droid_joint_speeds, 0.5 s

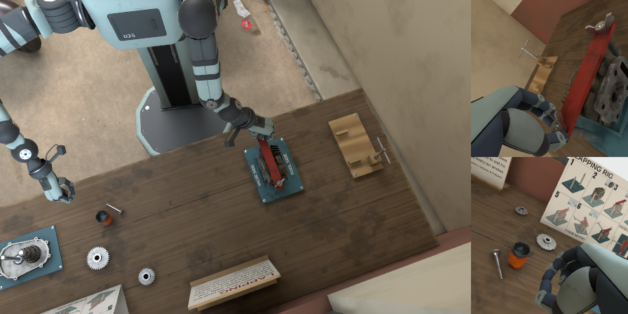R joints 106 67 55 102 27 5 -48, 538 -285 113, 0 37 -93, 100 -2 -1, 0, tips 14 33 90, 17 42 91, 6 37 57, -8 35 51. L joints 136 -6 1 119 34 -12 76, 440 323 145, -2 0 -100, -17 -99 0, 16, tips 13 -25 104, 20 -54 105, 5 -53 105, -8 -34 56. Torso joints 806. Base. Camera 879 213 1335, -31 2 -95, 12 99 -2

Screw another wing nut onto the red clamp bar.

[-0.01, -0.01, 0.00, -0.01, 0.00, -0.01, 0.00, 1.00, 0.000, 0.000, 0.000, 0.000, 0.000, 0.000, 0.000, 0.000, 0.000, 0.000, 0.000, 0.000, 0.24, 0.49, -0.42, 0.39, -0.90, 1.16, -2.16, 0.85, 0.000, 0.005, 0.000, 0.000, 0.000, 0.000, 0.000, 0.016, 0.000, 0.000, 0.000, 0.000, 0.000, 0.000, 0.000, 0.000]
